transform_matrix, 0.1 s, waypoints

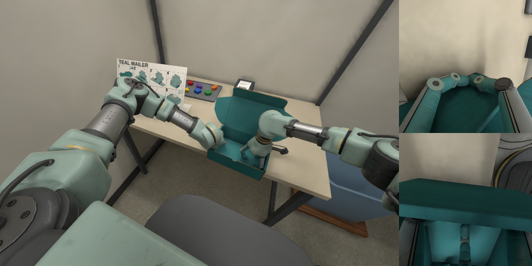R 541 -21 16, 4 2 -100, -90 44 -3, 42, tips 0 -29 146, 26 15 144, -25 13 145. L 583 167 21, 64 3 -76, 68 42 59, 6, tips 0 13 143, 6 2 141, -13 -5 144. Base. Camera 89 35 597, 63 29 -72, 42 -91 0
right matrix: -0.444 -0.895 0.043 0.541 -0.895 0.445 0.022 -0.021 -0.039 -0.028 -0.999 0.016; gripper: 0.042; thumb: 0.000 -0.029 0.146; index: 0.026 0.015 0.144; middle: -0.025 0.013 0.145
left matrix: -0.341 0.684 0.645 0.583 0.905 0.424 0.028 0.167 -0.254 0.593 -0.764 0.021; gripper: 0.006; thumb: 0.000 0.013 0.143; index: 0.006 0.002 0.141; middle: -0.013 -0.005 0.144
base: 0.000 0.000 0.000

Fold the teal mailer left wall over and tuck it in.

right matrix: -0.446 -0.894 0.049 0.544 -0.893 0.447 0.039 -0.023 -0.057 -0.027 -0.998 0.008; gripper: 0.047; thumb: 0.000 -0.030 0.146; index: 0.029 0.017 0.147; middle: -0.027 0.015 0.146
left matrix: -0.353 0.719 0.598 0.588 0.890 0.455 -0.021 0.167 -0.287 0.525 -0.801 0.019; gripper: 0.002; thumb: 0.000 -0.002 0.135; index: -0.011 0.006 0.129; middle: 0.010 0.006 0.128
